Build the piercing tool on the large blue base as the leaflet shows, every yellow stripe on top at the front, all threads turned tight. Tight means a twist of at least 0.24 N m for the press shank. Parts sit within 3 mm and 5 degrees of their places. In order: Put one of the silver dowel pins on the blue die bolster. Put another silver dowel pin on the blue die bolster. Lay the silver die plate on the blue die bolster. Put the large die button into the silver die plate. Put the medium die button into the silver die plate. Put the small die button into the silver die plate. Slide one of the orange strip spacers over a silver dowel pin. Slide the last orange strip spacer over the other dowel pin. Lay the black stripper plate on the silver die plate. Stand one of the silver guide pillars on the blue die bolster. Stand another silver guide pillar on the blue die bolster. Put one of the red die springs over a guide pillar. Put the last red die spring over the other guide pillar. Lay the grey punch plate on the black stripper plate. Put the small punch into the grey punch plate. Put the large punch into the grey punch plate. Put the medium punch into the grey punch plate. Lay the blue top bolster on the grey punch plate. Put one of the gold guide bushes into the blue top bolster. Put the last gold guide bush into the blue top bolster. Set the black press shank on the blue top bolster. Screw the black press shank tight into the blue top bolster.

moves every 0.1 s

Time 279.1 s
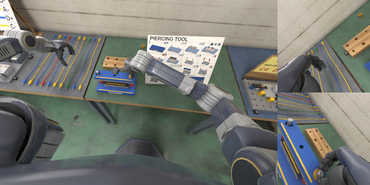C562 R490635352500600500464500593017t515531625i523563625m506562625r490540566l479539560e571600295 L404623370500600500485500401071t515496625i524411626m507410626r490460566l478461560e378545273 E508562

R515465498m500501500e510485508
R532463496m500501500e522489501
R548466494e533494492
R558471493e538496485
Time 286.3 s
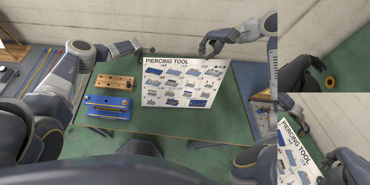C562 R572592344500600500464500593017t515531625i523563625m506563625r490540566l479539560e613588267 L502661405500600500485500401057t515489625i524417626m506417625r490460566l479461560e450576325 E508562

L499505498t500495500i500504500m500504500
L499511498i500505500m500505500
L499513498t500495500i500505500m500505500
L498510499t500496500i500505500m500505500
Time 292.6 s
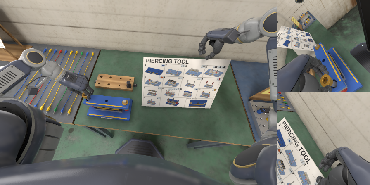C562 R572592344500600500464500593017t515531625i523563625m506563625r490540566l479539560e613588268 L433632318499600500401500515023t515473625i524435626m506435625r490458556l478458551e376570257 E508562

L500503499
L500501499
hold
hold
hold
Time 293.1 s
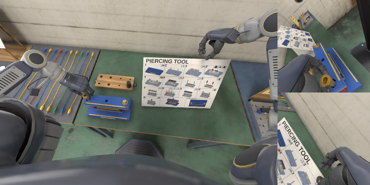C562 R572592344500600500464500593017t515531625i523563625m506563625r490540566l479539560e613588268 L433633318499600500401499515023t515473625i524435626m506435625r490458556l478458551e376570257 E508562

L500502498
L500506498
L500509498
L500511498
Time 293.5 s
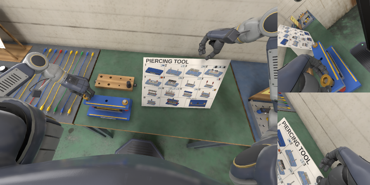C562 R572592344500600500464500593017t515531625i523563625m506563625r490540566l479539560e613588268 L433636318499600500401500515023t514473625i524435626m506435625r490458556l478458551e376572257 E508562

L500511498e501504502
L500509499e500501502
L500505499
L500503499
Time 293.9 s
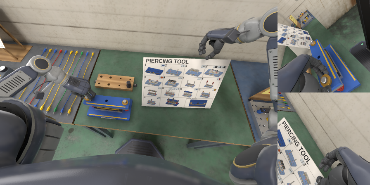C562 R572592344500600500464500593017t515531625i523563625m506563625r490540566l479539560e613588268 L433640318499600500401500515023t514473625i524435626m506435625r490458556l478458551e377573257 E508562

hold
L500500499
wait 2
Lt501491498i499506499m500504499
L500499499t499500500i500501500m500501500
Lt500501500i500498500m500499500
Lt500502500i500497500m500497500
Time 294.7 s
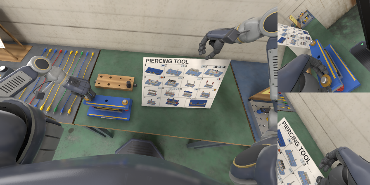C562 R572592344500600500464500593017t515531625i523563625m506563625r490540566l479539560e613588268 L433640318500600500401500515026t514475625i524434626m506434626r490458556l478458551e377573257 E508562

Lt501503500i500496500m500496500
Lt501507500i500492500m500492500r500501502l500501501
Lt501508500i500491500m500490500r500502506l501502505
Lm500493500r500500505l500501504
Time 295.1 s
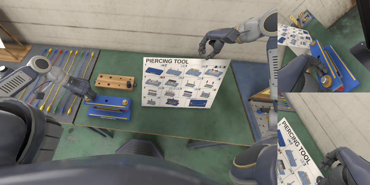C562 R572592344500600500464500593017t515531625i523563625m506563625r490540566l479539560e613588268 L433640318499600500401499515040t515481625i524426626m506426626r490459558l478459552e377573257 E508562

Lr500501503l501501506
Lt500501500r500500502
L500497498r500500502l501501503
L500491498r500500502l500501502
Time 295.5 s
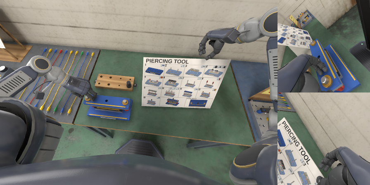C562 R572592344500600500464500593017t515531625i523563625m506563625r490540566l479539560e613588268 L433639318499600500401499515046t515484625i524423626m506423626r490459562l479460558e377573257 E508562

L500482499r500500502
L501470499r500500502
L501465499500500499500r500500502e497484501
L500471499r500500502e497485500
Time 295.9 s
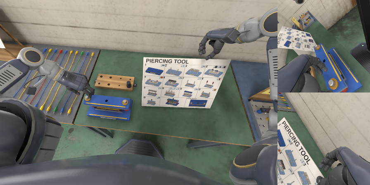C562 R572592344500600500464500593017t515531625i523563625m506563625r490540566l479539560e613588268 L433628318500600500401500515046t515484625i524423626m506423626r490459565l478461559e376568257 E508562

L500481499e498490500
hold
L500498499
hold
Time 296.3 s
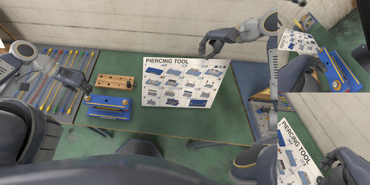C562 R572592344500600500464500593017t515531625i523563625m506563625r490540566l479539560e613588268 L433623318500600500401500515046t515484625i524423626m506423626r490459566l478461559e375565256 E508562

hold
R500498499 L501499499
R500493499e500493500 L501494499e500494501
R500486499e500485500 L500485499e500486501
R501479498e500480501 L500478498e500480500
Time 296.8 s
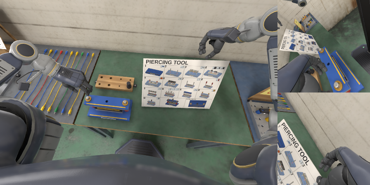C562 R572592344500600500464500593017t515531625i523563625m506563625r490540566l479539560e613588268 L433623318500600500401500515046t515484625i524423626m506423626r490459566l478461559e375565256 E508562

R501474498e500477503 L500474498e500479501
R500475498e500477503 L500475499e500479501
R500479499e500480501 L500480499e500480501
R500481499e500481500 L501482499e500481501
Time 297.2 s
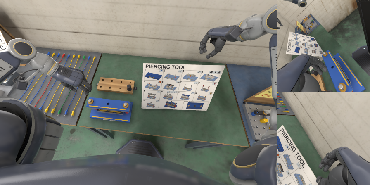C562 R572590344500600500464500593017t515531625i523563625m506563625r490540566l479539560e614587269 L433621318500600500401500515046t515484625i524423626m506423626r490459566l478461559e375565256 E508562

R500484499e499483499 L501484499e500482501
R500492499e499489498 L500491499e500488501
hold
hold
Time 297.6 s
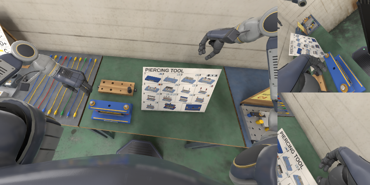C562 R572592344500600500464500593017t515531625i523563625m506563625r490540566l479539560e613588268 L433623318500600500401500515046t515484625i524423626m506423626r490459566l478461559e375565257 E508562

hold
hold
L506503502t500501500i500498500m501498500
L514508507500498500500t500502500i500497500m501497500
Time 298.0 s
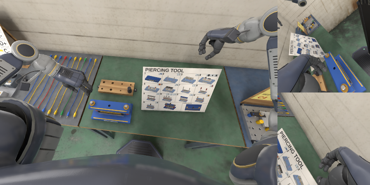C562 R572592344500600500464500593017t515531625i523563625m506563625r490540566l479539560e614588268 L434624318500600500401500515047t515484625i524423626m506423626r490459566l478461559e375566257 E508562

L523514513500493500500
L531519519501486500500e504511519
L538523523501476500500e505511519
L541526524500468501500e505510520
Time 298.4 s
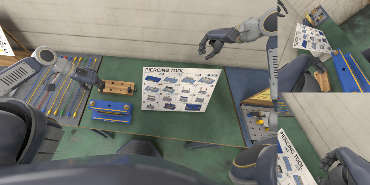C562 R572592344500600500464500593017t515531625i523563625m506563625r490540566l479539560e613588268 L446632326500600499400500493051t515486625i524420626m507420626r490459566l478461559e377571265 E508562

L539524523501466500500e506507522
L536521521501468500500e508511523
L534520520501469500500e514526522
L534521520501470500500e520539520
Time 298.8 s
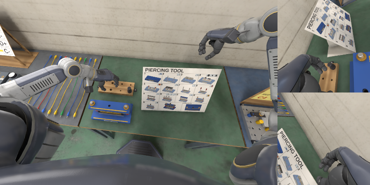C562 R572592344500600500464500593017t515531625i523563625m506563625r490540566l479539560e613588268 L462643336499600499415499447051t515486625i524420626m507420626r490459566l478461559e381577276 E508562

L534520520502470499500
L534521521502470500500
L535525522502471500500
L531528519501475500500
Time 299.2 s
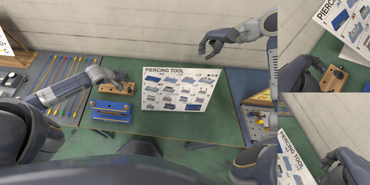C562 R572592344500600500464500593017t515531625i523563625m506563625r490540566l479539560e613588268 L478653346501600500445500416051t515486625i524420626m507420626r490459566l478461559e396599282 E508562

L523529513501484501500
L513526508501492501500
R499499498 L505519503501496500500e511509501
L500512500
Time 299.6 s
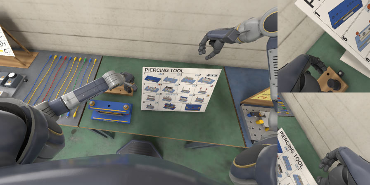C562 R572592344500600500464500593017t515531625i523563625m506563625r490540566l479539560e613588268 L485664350500600500460500409051t515486625i524420626m507420626r490459566l478461559e407609283 E508562

hold
hold
hold
L499505500t500495500i500504500m500504500
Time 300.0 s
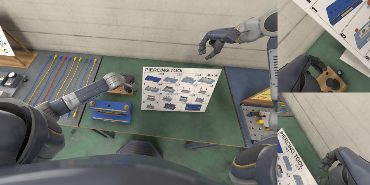C562 R572592344500600500464500593017t515531625i523563625m506563625r490540566l479539560e613588268 L485665350500600500460500408051t515486625i524420626m507420626r490459566l478461559e407610283 E508562

L498510500t500494500i500506500m500506500
L498515499t500494500i500506500
L499517499t500495500i500507500m500506500
L500514499t500495500i500507500m500506500
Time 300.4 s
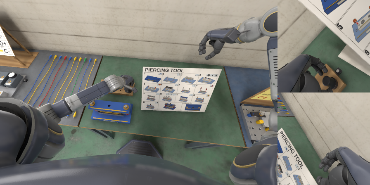C562 R572592344500600500464500593017t515531625i523563625m506563625r490540566l479539560e613588268 L484672350500600500460500408038t515479625i524427626m507426626r490459566l478461559e409611282 E508562

L500509499t500495500i500507500m500506500
L500505499t500495500i500507500m500506500
Lt500494500i500507500m500506500
L499499499t500494499i500507499m500506499
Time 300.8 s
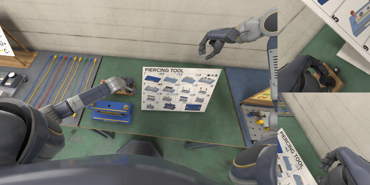C562 R572592344500600500464500593017t515531625i523563625m506563625r490540566l479539560e613588268 L485674350500600500460500408024t515473625i524436626m507434626r490459566l478461559e409612281 E508562

Lt500494499i500507499m500506499
Lt500499499i499502499m500506499
Lt500496499i499503499m500501500
Lt501490498i499505499m499502499r500500498l501500499
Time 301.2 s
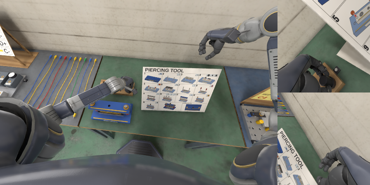C562 R572592344500600500464500593017t515531625i523563625m506563625r490540566l479539560e613588268 L484674350500600500460500408020t515474625i524439626m507439625r490459566l478461559e409612281 E508562

Lt502484496i499507498m499503498r500500497l501499497
Lt501488497i499506498
Lt501488497i498507498m500505498r500500497l501499497
Li498508498r500500497
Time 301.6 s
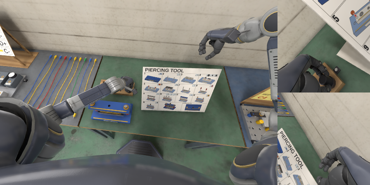C562 R572592344500600500464500593017t515531625i523563625m506563625r490540566l479539560e613588268 L484674350500600500460500408018t515471624i524438626m506438625r490459562l479460556e409612281 E508562

Ll500500498
Lt501488497m500506498r500500497l500500498
Lt501487497l500500498
Lr500499497l500499498
L499499499l500499498
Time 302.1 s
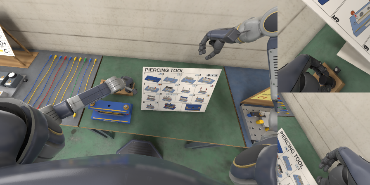C562 R572592344500600500464500593017t515531625i523563625m506563625r490540566l479539560e613588268 L484674350500600500460500408018t515471625i524439626m506438625r490459559l479460553e409612281 E508562

Lt501486496i499508497r500499498
Lr500499498l500499499
Ll500499499
L499499499t502485496r500499499
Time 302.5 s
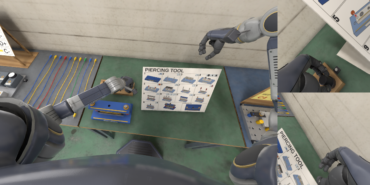C562 R572592344500600500464500593017t515531625i523563625m506563625r490540566l479539560e613588268 L484674350500600500460500408018t515471625i524439626m506438625r490458556l478458551e409612281 E508562

L499496498
L499491498
L499485499
L499478499i498509497m499507497r499499500
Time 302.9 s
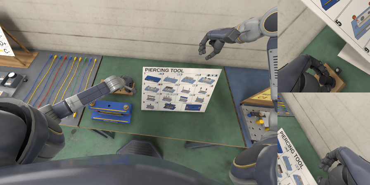C562 R572592344500600500464500593017t515531625i523563625m506563625r490540566l479539560e613588268 L484671350500600500460500408018t515471625i524439626m506438625r490458556l478458551e408611281 E508562

L498469497500498500500t502484495e495492507
L496462494500493500500e495494504
L492461487500486500500m500507497e499501496
L485462479500477501500
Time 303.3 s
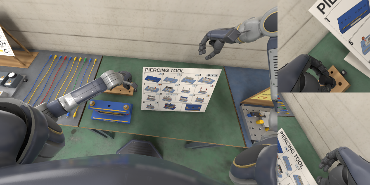C562 R572592344500600500464500593017t515531625i523563625m506563625r490540566l479539560e613588268 L482656347500600500470500405017t515471624i524439626m506438625r489457556l478458551e406610281 E508562

L479465471499470500500
L474471464499465500500
L471477460500464501500e512515478
L470481459500465501500e511512480
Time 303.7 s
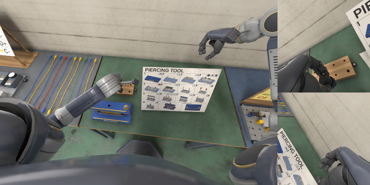C562 R572592344500600500464500593017t515531625i523563625m506563625r490540566l479539560e613588268 L471643333500600500519500402017t515471624i524439626m506438625r489457556l478458551e410617271 E508562

L471486461499468500500e508509482
L474491465499474500500
L478497470499482501500
L483505476499489501500
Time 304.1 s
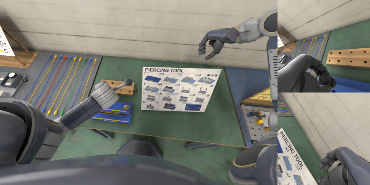C562 R572592344500600500464500593017t515531625i523563625m506563625r490540566l479539560e613588268 L460639319501600501555500417017t515471624i524439626m506438625r489457556l478458551e410618263 E508562

L489511484499494501500
L494512492
L498508497
hold
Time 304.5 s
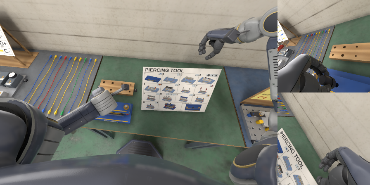C562 R572592344500600500464500593017t515531625i523563625m506563625r490540566l479539560e613588268 L457644315500600500559500420017t515471624i524439626m506438625r489457556l478458551e406616261 E508562

L500500499
hold
hold
hold
L499502499
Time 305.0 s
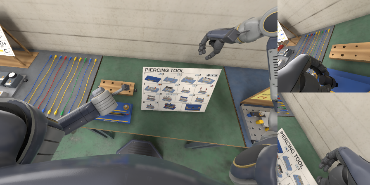C562 R572592344500600500464500593017t515531625i523563625m506563625r490540566l479539560e613588268 L457644315500600500559500420017t515471624i524439626m506438625r489457556l478458551e406616260 E508562

L499504499
L500505499
L500505498t501485496
L499504498
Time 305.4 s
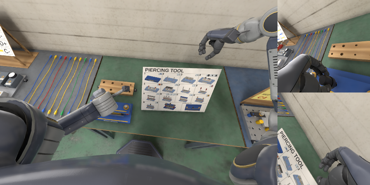C562 R572592344500600500464500593017t515531625i523563625m506563625r490540566l479539560e613588268 L457647315500600500559500420017t515471624i524439626m506438625r489457556l478458551e405615260 E508562

L499502499
L500501499
hold
hold
hold
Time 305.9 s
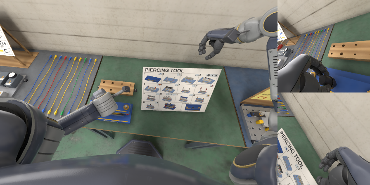C562 R572592344500600500464500593017t515531625i523563625m506563625r490540566l479539560e613588268 L457648315500600500559500420017t514471625i524439626m506438625r489457556l478458551e404615260 E508562

L500501499
L500503499
L499505499
L499505499
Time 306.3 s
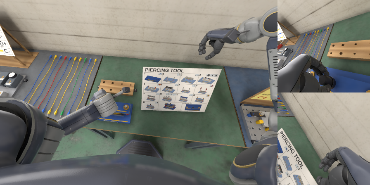C562 R572592344500600500464500593017t515531625i523563625m506563625r490540566l479539560e613588268 L457650315500600500559500420017t514471625i524439626m506438625r489457556l478458551e404614260 E508562

L499504499
L500502499
hold
hold
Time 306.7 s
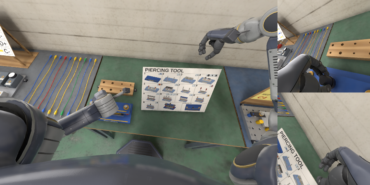C562 R572592344500600500464500593017t515531625i523563625m506563625r490540566l479539560e613588268 L457651315500600500559500420017t515471625i524439626m506438625r489457556l478458551e404614260 E508562

L499499498
hold
L499499498500501500500
L499499498500506500500
L499499498500513499500
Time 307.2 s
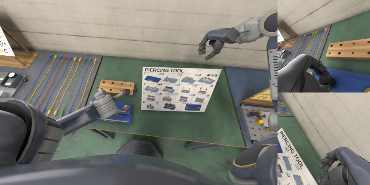C562 R572592344500600500464500593017t515531625i523563625m506563625r490540566l479539560e613588268 L457651315500600500554500416017t515471625i524439626m506439625r489457556l478458551e402613260 E508562

L499499498500524499500
L499499499500536500500
L499499499500545500500
L499499498500549499500
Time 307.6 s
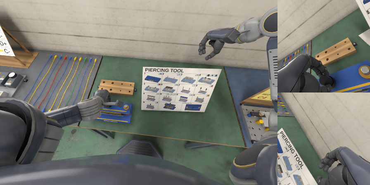C562 R572592344500600500464500593017t515531625i523563625m506563625r490540566l479539560e613588268 L457651315500600500500500400017t516471625i524439626m506439625r489457556l478458551e385594262 E508562

L499499498500543499500
L499498498500533499500
L499498498500519499500t498485496i498510497
L499498498500507500500
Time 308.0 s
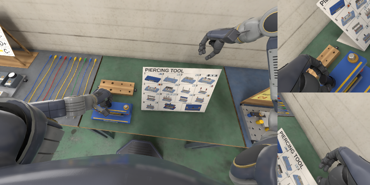C562 R572592344500600500464500593017t515531625i523563625m506563625r490540566l479539560e613588268 L457651314500600499461499408017t516471625i524438626m506439625r489457556l478458551e377570266 E508562

hold
hold
hold
hold
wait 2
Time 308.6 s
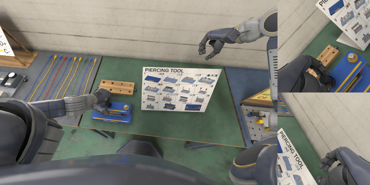C562 R572592344500600500464500593017t515531625i523563625m506563625r490540566l479539560e613588268 L457651314500600499460499408017t516470625i524438626m506438625r489457556l478458551e377570267 E508562

L499499499500498500500t498487496i498510497m500506498
L499500499500495500500t499494499i499504499m500503499
L499499499500490500500t500501500i500499500m500499500
L499499499500484500500t501502500i500498500m500498500
